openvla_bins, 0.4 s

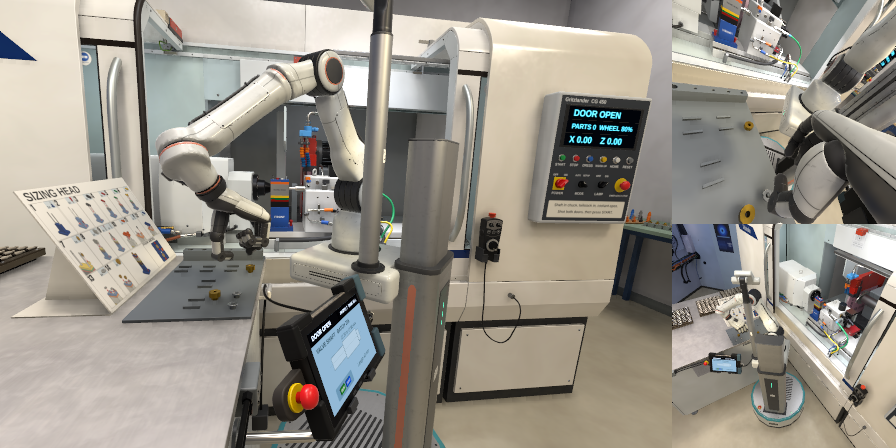R -237 85 807, -6 96 28, 65 -18 74, 20, tips 24 38 155, 24 96 157, 9 62 105, -14 57 94, -30 55 85. Base. Camera 1273, 4 -98 -20

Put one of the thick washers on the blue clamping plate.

132 169 79 123 121 118 37 128 128 128 128 128 128 128 128 128 128 128 128 128 128 128 128 128 128
